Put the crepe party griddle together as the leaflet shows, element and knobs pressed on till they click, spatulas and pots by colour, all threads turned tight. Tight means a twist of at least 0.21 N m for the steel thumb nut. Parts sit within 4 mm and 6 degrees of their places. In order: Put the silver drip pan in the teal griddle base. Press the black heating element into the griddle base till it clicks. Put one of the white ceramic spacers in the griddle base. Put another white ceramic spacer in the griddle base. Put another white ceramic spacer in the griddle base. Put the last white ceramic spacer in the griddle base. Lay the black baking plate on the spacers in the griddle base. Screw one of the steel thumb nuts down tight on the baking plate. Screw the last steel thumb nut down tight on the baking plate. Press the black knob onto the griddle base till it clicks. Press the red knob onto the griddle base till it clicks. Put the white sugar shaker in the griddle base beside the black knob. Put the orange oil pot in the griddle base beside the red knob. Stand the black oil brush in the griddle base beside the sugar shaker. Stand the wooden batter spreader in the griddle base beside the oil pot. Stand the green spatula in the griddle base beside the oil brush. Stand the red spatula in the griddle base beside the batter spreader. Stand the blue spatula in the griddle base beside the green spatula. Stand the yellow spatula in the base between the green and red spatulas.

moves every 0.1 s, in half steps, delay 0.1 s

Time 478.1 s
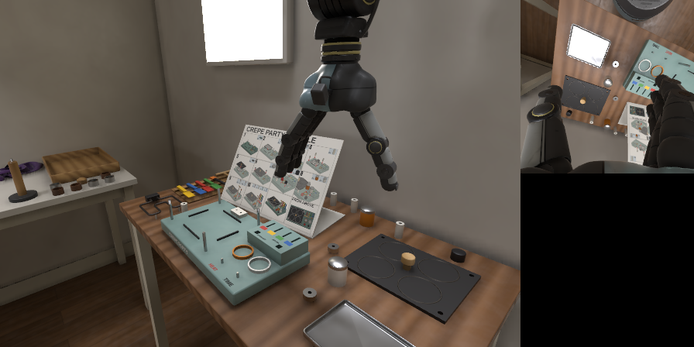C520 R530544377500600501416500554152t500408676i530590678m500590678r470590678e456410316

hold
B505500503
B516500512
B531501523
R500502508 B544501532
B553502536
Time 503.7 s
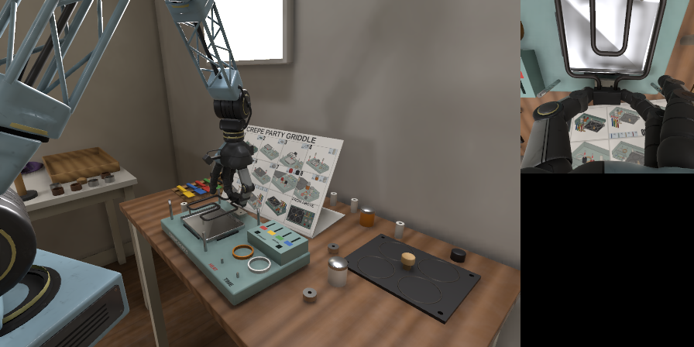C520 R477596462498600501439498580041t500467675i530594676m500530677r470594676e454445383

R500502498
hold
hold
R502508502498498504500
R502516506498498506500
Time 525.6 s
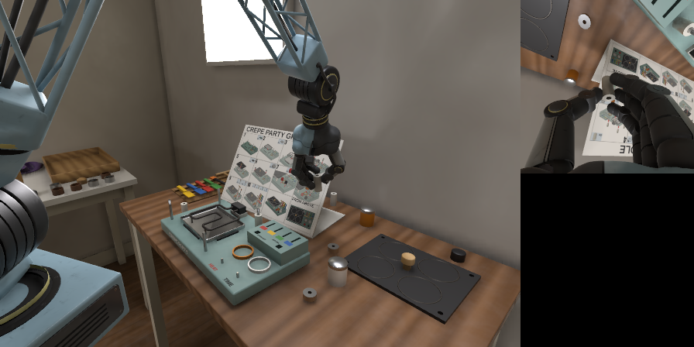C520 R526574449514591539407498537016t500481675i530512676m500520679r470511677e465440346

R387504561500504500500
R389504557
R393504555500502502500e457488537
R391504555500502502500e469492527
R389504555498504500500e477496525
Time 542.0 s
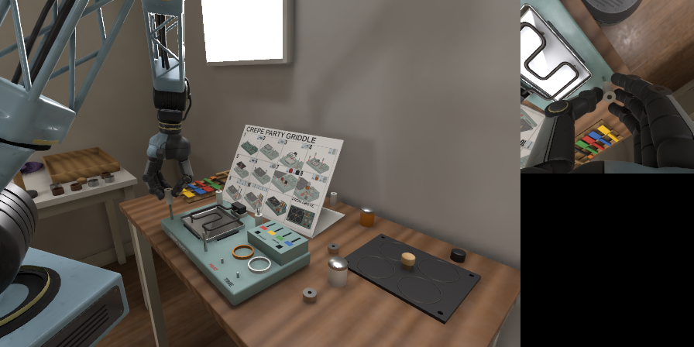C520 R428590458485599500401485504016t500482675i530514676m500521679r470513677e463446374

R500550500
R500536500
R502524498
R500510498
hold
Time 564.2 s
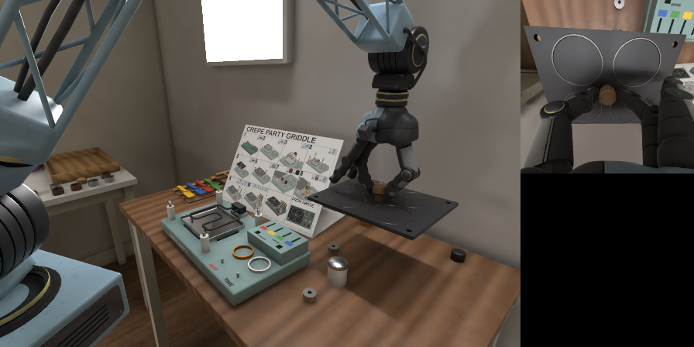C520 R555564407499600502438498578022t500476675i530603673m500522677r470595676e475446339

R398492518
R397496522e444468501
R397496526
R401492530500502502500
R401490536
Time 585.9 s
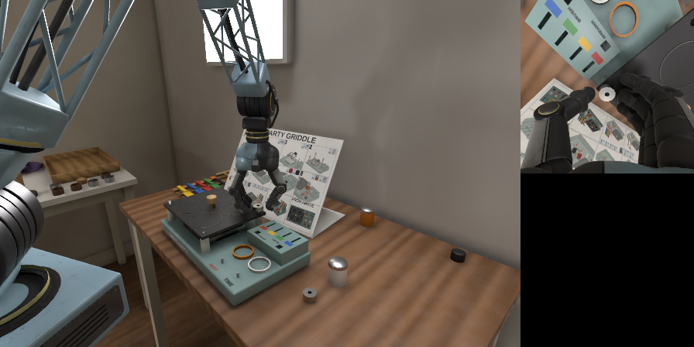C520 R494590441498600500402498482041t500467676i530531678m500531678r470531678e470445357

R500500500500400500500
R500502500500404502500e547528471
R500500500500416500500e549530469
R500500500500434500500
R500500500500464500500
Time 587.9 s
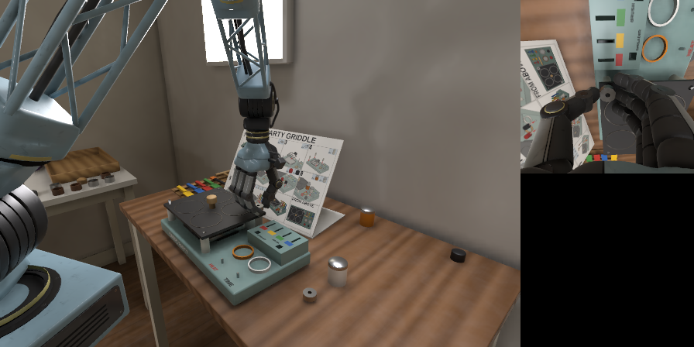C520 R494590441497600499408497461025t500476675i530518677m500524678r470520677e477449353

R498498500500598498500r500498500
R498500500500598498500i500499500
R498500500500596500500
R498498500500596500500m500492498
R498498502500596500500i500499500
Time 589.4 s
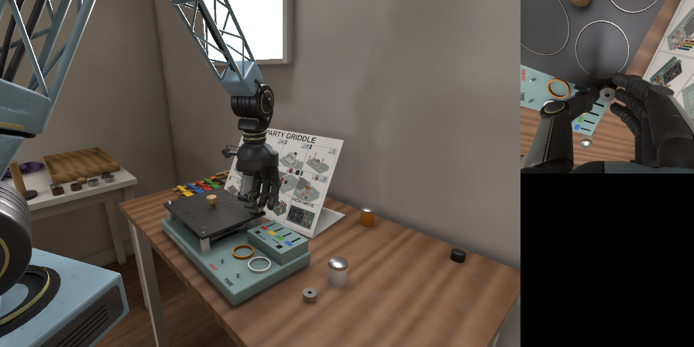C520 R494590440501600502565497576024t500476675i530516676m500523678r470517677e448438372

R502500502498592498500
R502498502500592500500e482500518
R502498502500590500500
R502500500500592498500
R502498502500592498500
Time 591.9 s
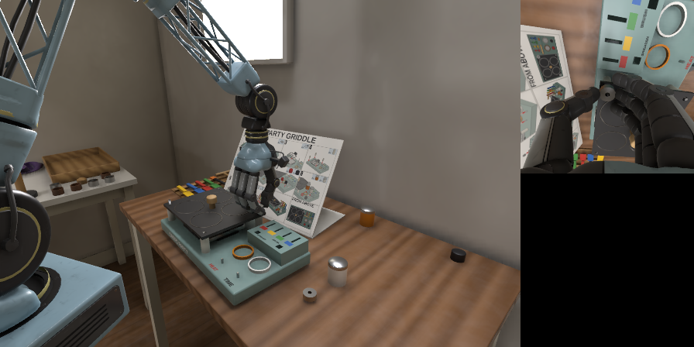C520 R494590441498600498430498428026t500475676i530516676m500524679r470517677e425442395

R498500500500436500500t500499500i500502500m500501500r500502500
R502500498500412500500t500499500m500502500
R500500498500404500500t500497500i500504500m500504500r500504500
R500500500500404500500t500492500i500510501m500507500r500510501
R500500500500404500500t500491499i500511501r500511501
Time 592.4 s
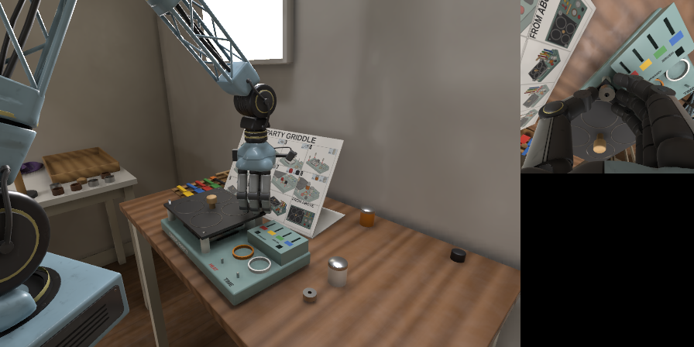C520 R494591441500600498500498400033t500471676i530521677m500528679r470521677e430440390

R500500500500404500500t500494500i500510501m500504499r500509501
R500500500500406502500t500499500
R500500500500406502500
R500500500500406500500r500502500
R500500500500406500500
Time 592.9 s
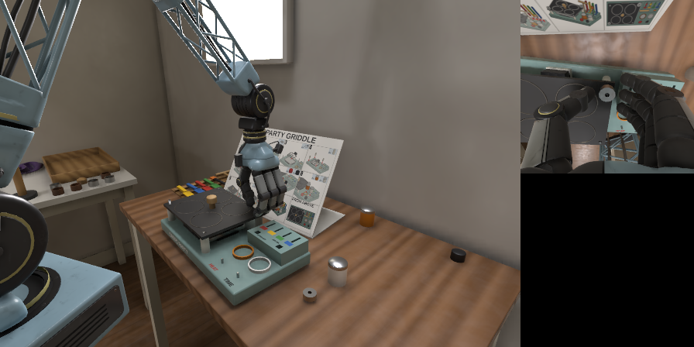C520 R494591441502600498578497438041t500467676i530530678m500531678r470530678e435439385

R500498500500408500500
R502500500500408502500
R500500500500408502500
R500500500500410500500e529498471
R500498500502410500500
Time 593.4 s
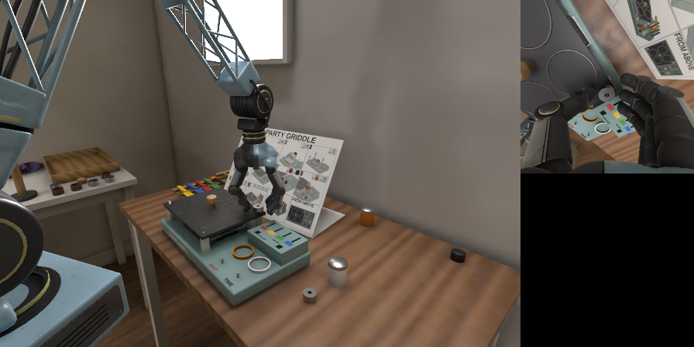C520 R494591441503600500598497520041t500467676i530530678m500531678r470531678e442438378

R500498498500410502500
R500500500500408502500
R500502500500408502500
R500500498500410500500
R500500500500410500500
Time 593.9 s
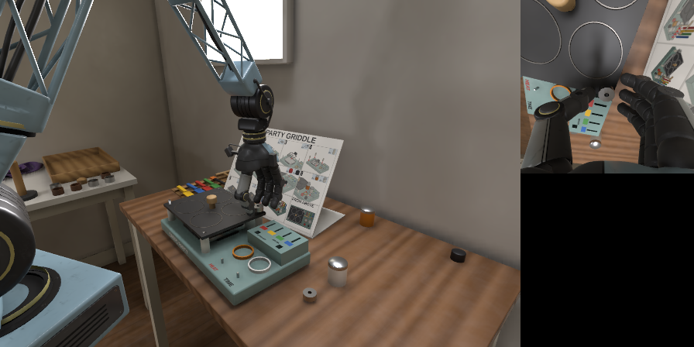C520 R494591441502600502548498588041t500467676i530530678m500531678r470531678e449439372

R500500500500408500500
R500500500500408502500
R500500500500410502500
R500500500500410500500
R500500500500408500500
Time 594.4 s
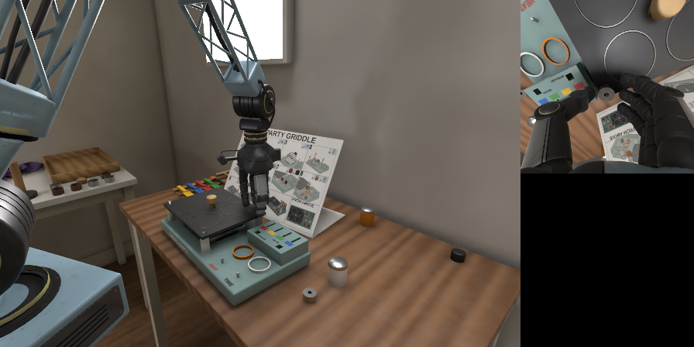C520 R494591441500600502464498593041t500467676i530530678m500531678r470531678e456440366

R500500500500406502500
R500500500500406502500e541512473
R500500500500406500500
R500500498500406500500
R500502500500404502500
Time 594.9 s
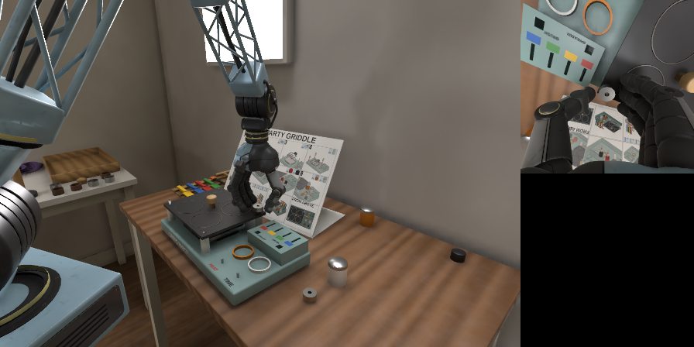C520 R494590441498600501405498531041t500467676i530531678m500531678r470531678e466443360

R500502500500402502500
R500500500500402500500
R500500500500402500500
R500500500500404500500e549528469
R500500500500414500500
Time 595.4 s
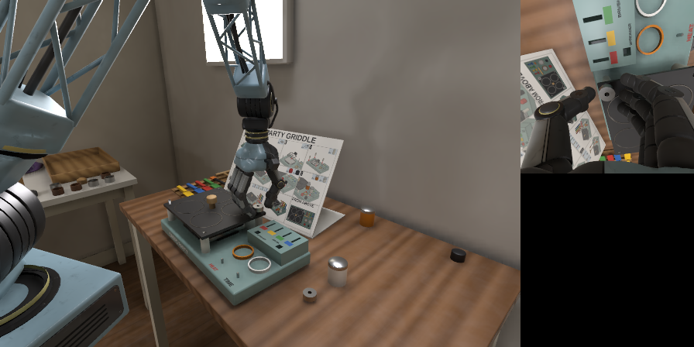C520 R494591441498600498423498436041t500467676i530531678m500531678r470531678e477449353

R500500500500432500500e539526475
R498500502500464500500
R500500500500490502500
R500500500
hold
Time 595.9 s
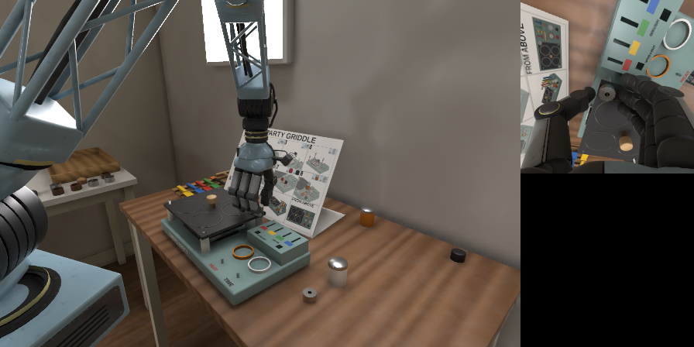C520 R494590441498600498441497419041t500467676i530531678m500531678r470531678e482453350

hold
R500500500500494500500
R500500500500466500500t500504500i500497500m500497500r500497500
R500500498500440500500t500507500i500494500m500493500r500493500
R500500498500440500500t500510500i500490500m500490500r500490500e530522481
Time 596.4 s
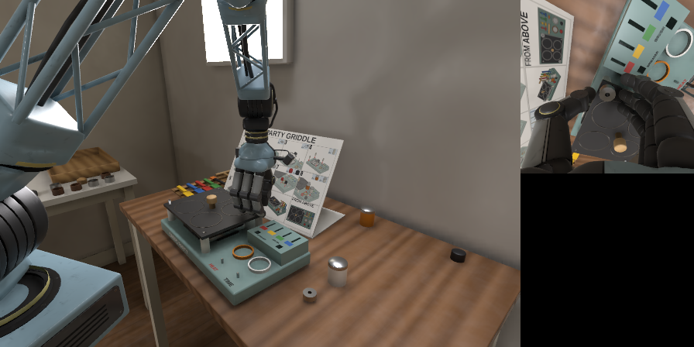C520 R494591440499600497467497406033t500471676i530527678m500528678r470528678e485455348

R500500500500458500500t500501500i500501500m500500501r500500501e530522481
R500500500500492500500t500504499i500499500m500499500r500499500
R500500500500524500500t500507497i500499499m500498499r500499499
R498500500500560500500t500510497i500495499m500496498r500496498
R500500500500588500500t500508497i500496499
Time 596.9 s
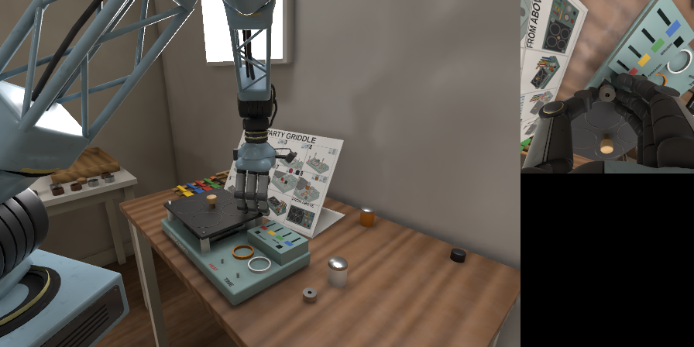C520 R494591441498600498458497409026t500475675i530524677m500524677r470524677e486456348

R500498498500600498500t500508498i500497500m500496500r500497500
R498498498500600498500i500498500m500496500
R498498498500600500500r500498500
R498498498500602500500t500508498i500498500m500496499r500498500
R498498498500602500500m500495499e461478521
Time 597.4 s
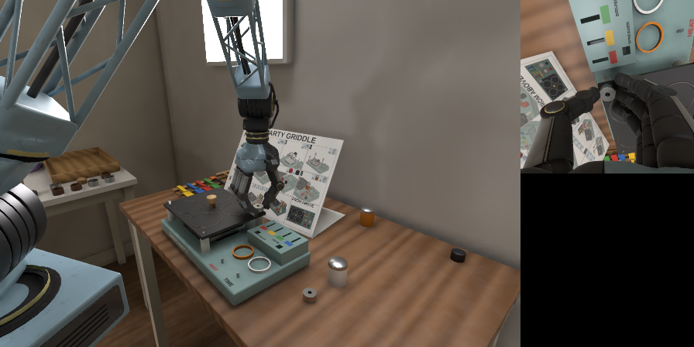C520 R494591441498600500401498490024t500477675i530520677m500524678r470521677e474447355

R498498498500600500500i500498500r500498500
R498500498500598500500t500509498
R496498500500596500500i500498500r500498500
R496498500500596500500m500493498
R496500500500596500500t500509497m500494498
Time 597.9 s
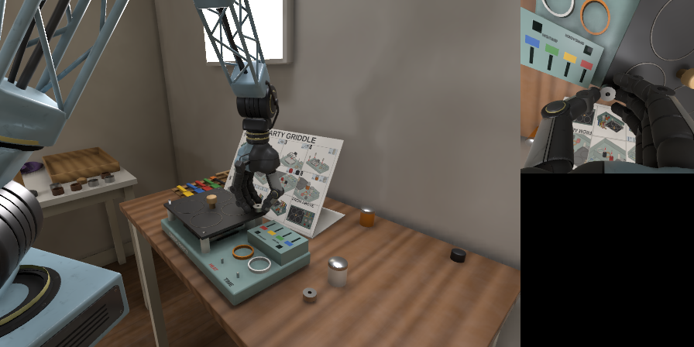C520 R494591441498600502431497572023t500477676i530518677m500524678r470518677e464443361

R496500502500596500500t500510497i500499500m500493498r500499500
R496498502500598498500
R496500502500596498500
R498500504500594500500
R498498504500592500500
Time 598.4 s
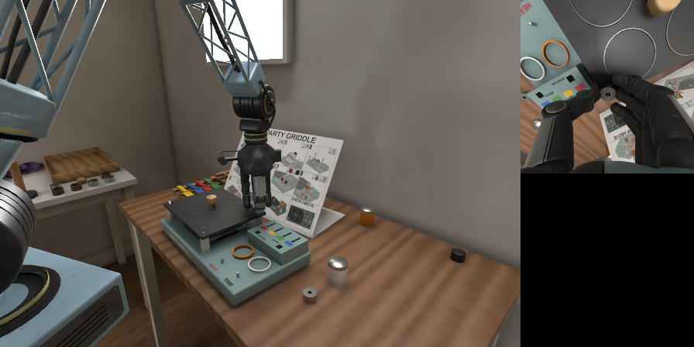C520 R494591440500600502504498600023t500477676i530517677m500524678r470518677e454439368

R498498504500592500500e473496521
R498500504500594500500
R500500504500594498500
R500498504500592498500
R500498504500592498500
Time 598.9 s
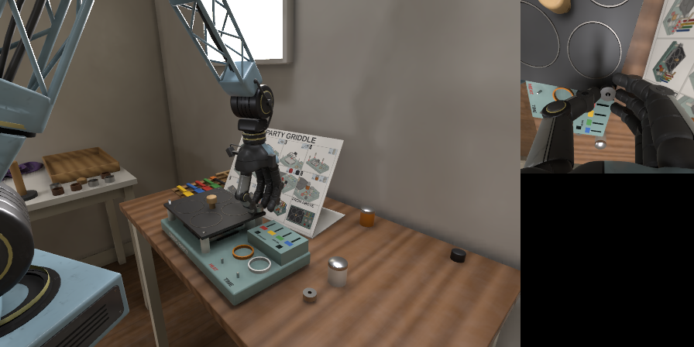C520 R494591440502600501579498562023t500477676i530517677m500524678r470518677e447438374

R502500504500594498500
R502498504500594498500
R502498504502592500500
R504500502502592500500e484502518
R504498502500594498500
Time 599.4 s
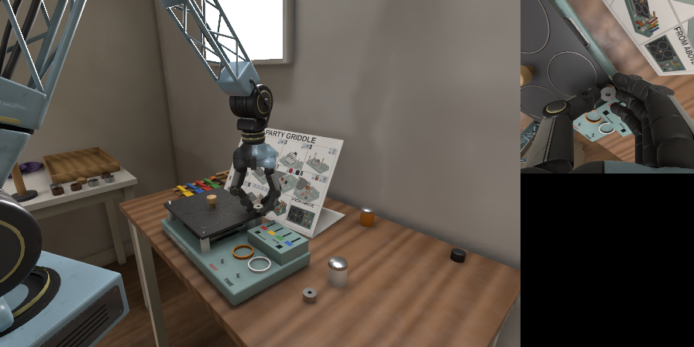C520 R494591440502600500598498480023t500477676i530517677m500524678r470518677e441438380

R504498502498594498500
R504500502500594498500
R504500500500594498500
R504498498500596500500
R504500498500596500500e484504520
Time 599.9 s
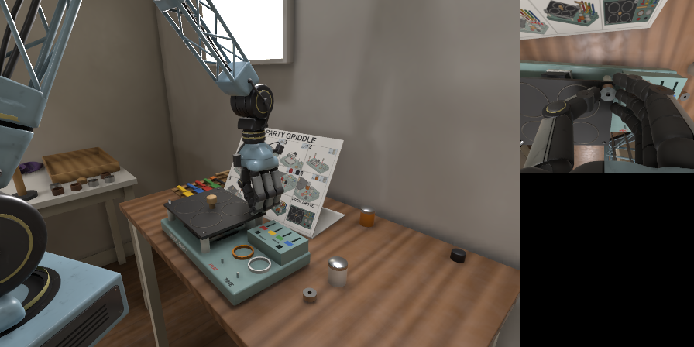C520 R494591441501600498547498412023t500478676i530517677m500524678r470518677e434440386

R502500498500596498500
R502498498500598498500
R502498496500598500500
R502500496500596500500
R500500496498588500500
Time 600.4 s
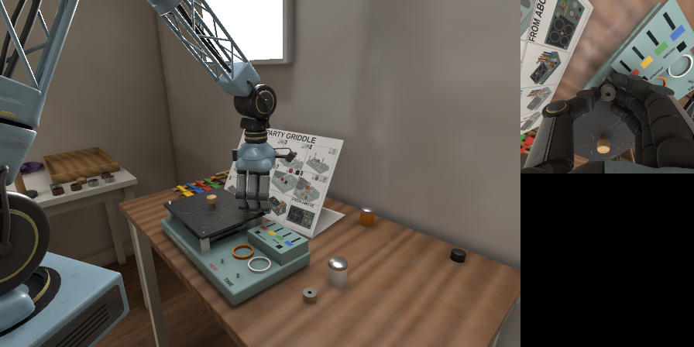C520 R494591441499600498460498408023t500478676i530517677m500524678r470518677e429441392

R498498496498578500500e484506516
R498498496500552500500
R498498496500522500500
hold
hold
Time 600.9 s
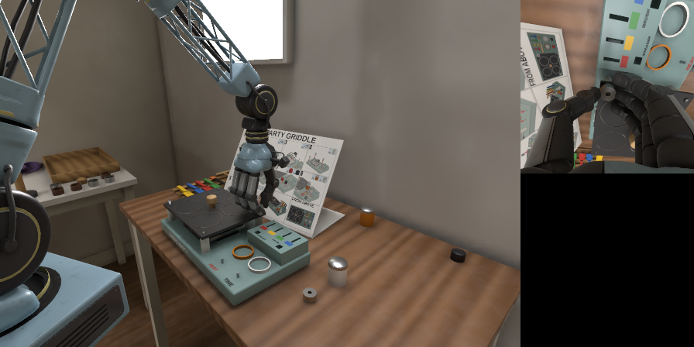C520 R494591441498600499428498431023t500477676i530517677m500524678r470518677e426442394

R500500498500502500500t500506498m500495499
Rt500501500m500499500e490504510
R498498500500486500500t500499500m500501500e486504512
R498498500500464500500i500501500r500501500
R498500500500436500500t500499500i500502500m500501500r500502500
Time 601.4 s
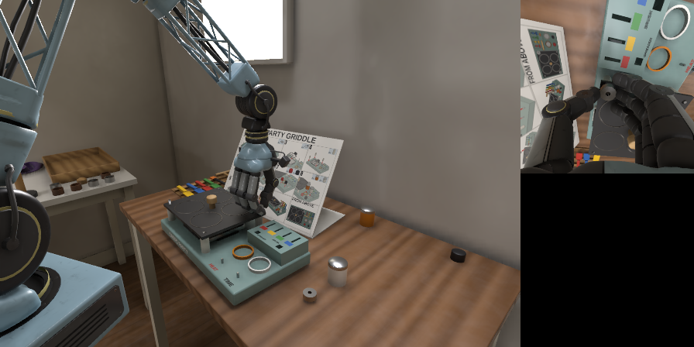C520 R494591441499600498442498419026t500476676i530517677m500525679r470518677e425442396

R496500500500414500500t500499500m500501500
R494500500500404500500t500497499i500505500m500504499r500505500
R496500498500404500500t500492499i500509500m500508499r500509500
R498500496500404500500i500511501r500510501
R498500496500404502500m500504500r500508501
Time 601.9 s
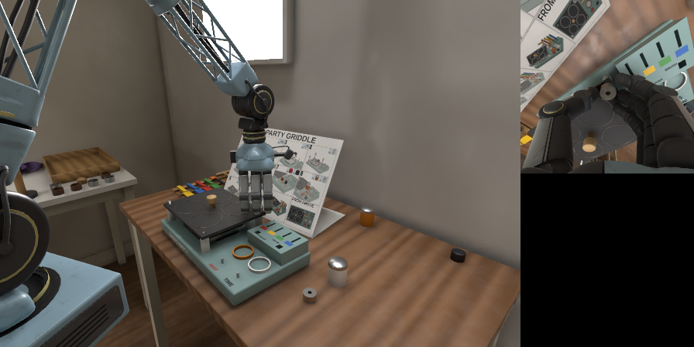C520 R493591441501600498527498404041t500469676i530527677m500533678r470527677e430440389

R498498496500406502500t500497500i500505501m500500501r500505501
R500500496500408500500m500498500
R500500496500408500500
R500500496500408500500i500501500
R502500494500408500500
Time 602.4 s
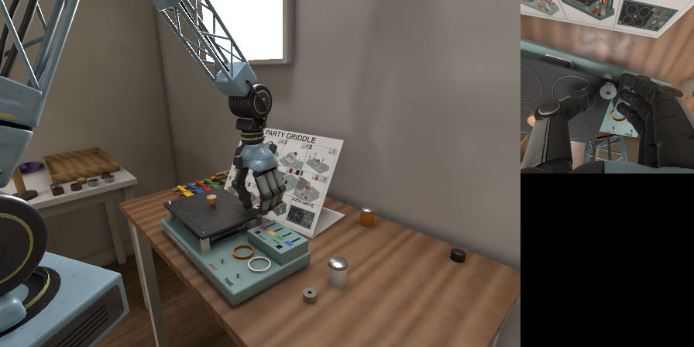C520 R493591440502600499588497452041t500467676i530530678m500531678r470530678e436438383

R504500494500410500500e529496471
R504500496500410502500
R506500496500412502500
R506500498500412502500
R506500498500412500500
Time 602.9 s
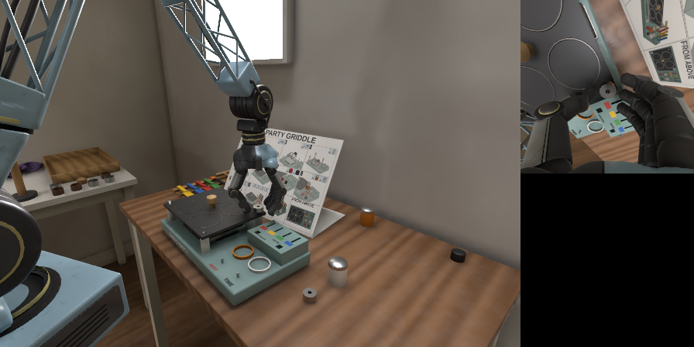C520 R494591439502600501594498534041t500467676i530531678m500531678r470530678e443438376

R508500500500412500500
R506500502500412500500
R506500504500410502500
R506500504500410502500
R506500506500410500500
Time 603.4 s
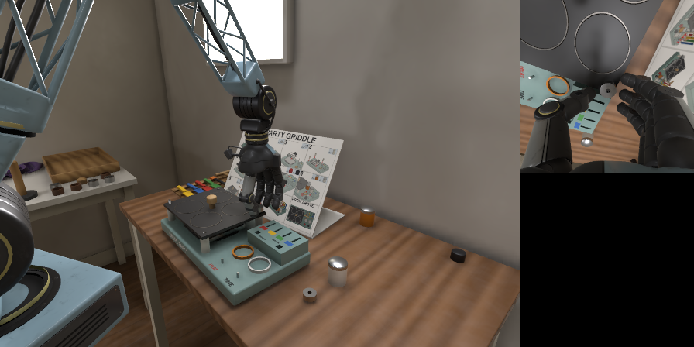C520 R496591439501600502536498593041t500467676i530531678m500531678r470530678e450439371

R504500508500408500500
R502500508500406502500
R500500508500406502500e539510477
R498500506500406500500e539512475
R496500506500406500500
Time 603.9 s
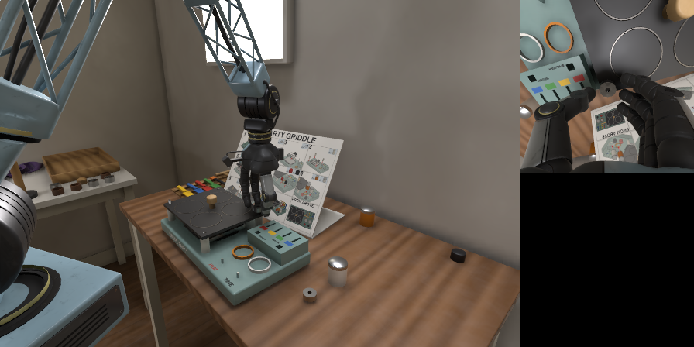C520 R496591441499600502451498587041t500467676i530531678m500531678r470530678e460441366

R496500508500404502500
R496500508500404502500
R494500506500402500500
R492500504500400500500
R492500502500400502500
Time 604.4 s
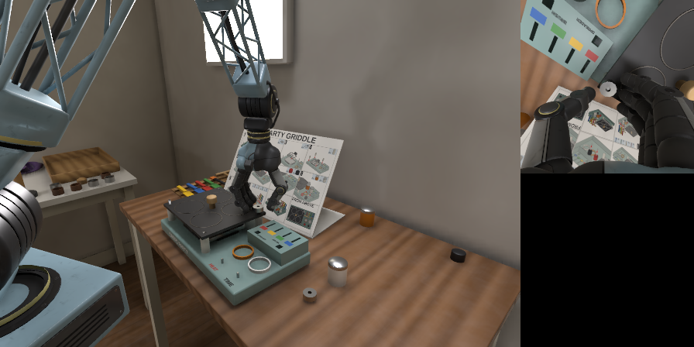C520 R494591443498600500401498513041t500467676i530531678m500531678r470531678e469445360

R492502500500402502500
R492500498500402500500
R490500496500402500500
R492500496500400502500
R494502496500400502500e547528469
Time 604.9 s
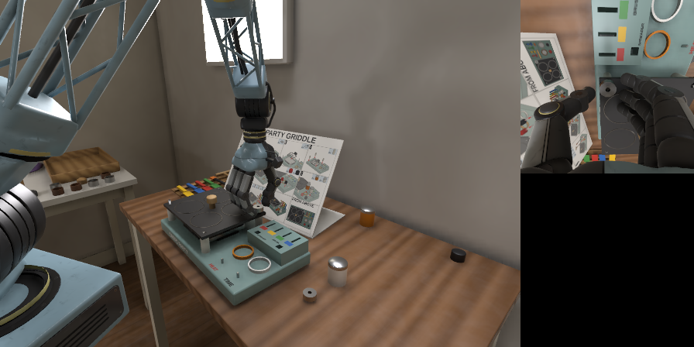C520 R492591442498600498431497427041t500467676i530531678m500531678r470531678e478450354

R496500496500410500500e551534463
R496500494500424500500e551536463
R498500496500452502500e539530473
R498500498500482502500
hold
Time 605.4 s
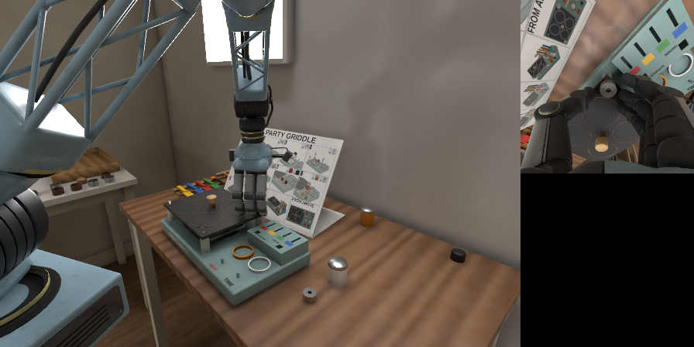C520 R492591441499600497482497402041t500467676i530531678m500531678r470531678e489458347

hold
R500502502500502500500r500499500
R500502502500504500500t500504500i500496500m500496500r500496500
R500500502500508500500t500507500i500493500m500493500r500492500
R500498500500514500500t500510500i500489500m500490500r500490500
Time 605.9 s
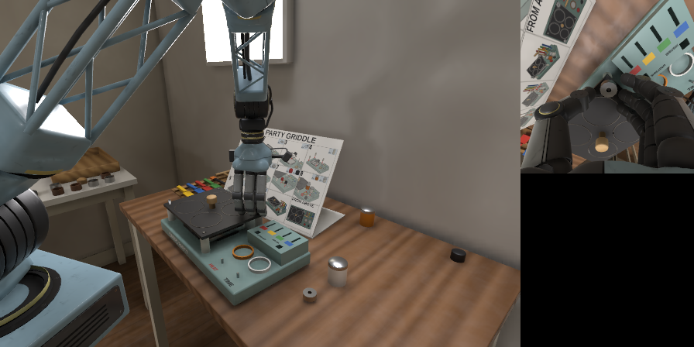C520 R492591442499600497477497403033t500471676i530527678m500527678r470526678e488458347

R502500502500528500500t500511500i500488500m500488500r500489500
R502500502500546500500t500511500i500489500m500489500r500490500
R504500504500570498500t500504498i500499499m500498499r500498499
R506498506500590498500t500511495i500497498m500494497r500496498
R508500506500600500500t500519490i500494496m500489495r500493496
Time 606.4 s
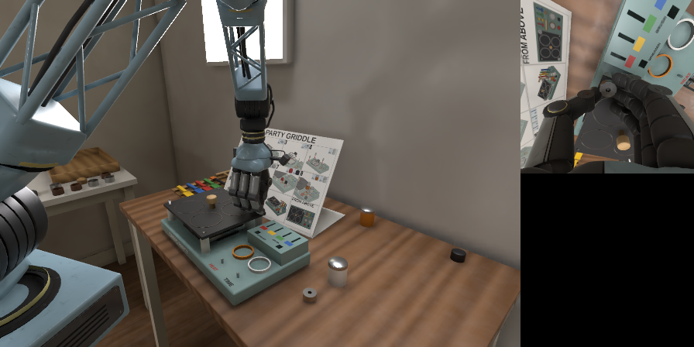C520 R492591443498600498425497434018t500480675i530517677m500521678r470516677e482453352

R510498504500600500500t500520490i500492496m500488495r500492496e465476523
R508498500500600498500t500521491i500490497m500485495r500491497e463476521
R508498498500602498500m500484495
R506496496500602500500
R506496494500600500500i500490497m500483495
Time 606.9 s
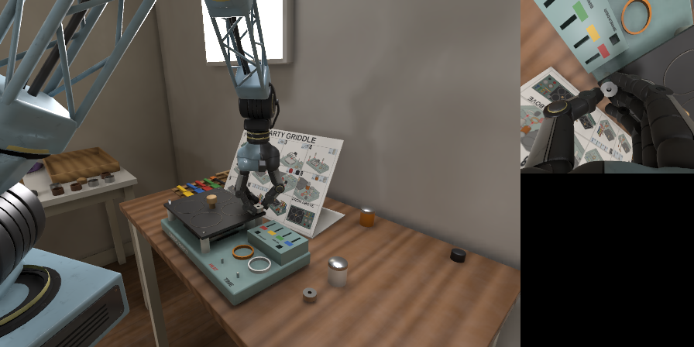C520 R495591443497600501401497514016t500482674i530515677m500521678r470506673e472447358

R504498494500600498500
R502498494500600498500t500520491i500489496m500482494r500499500
R502498492500598500500
R500498492500598500500
R498498492498598498500
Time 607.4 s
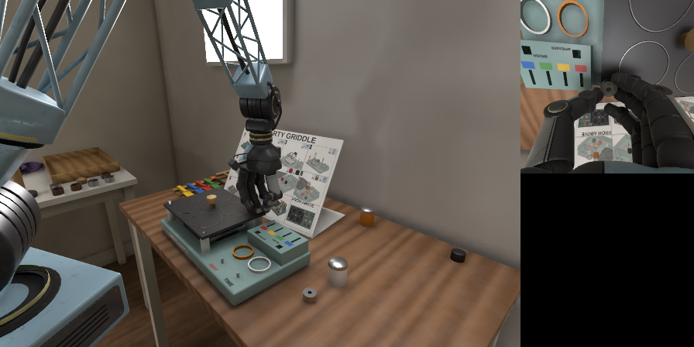C520 R497591441498600503452497588016t500482674i530515677m500521678r470505673e462442364

R498498494498596498500
R496498494500594500500
R494498494500594500500e470490515
R494498496498592500500
R492498496498590500500
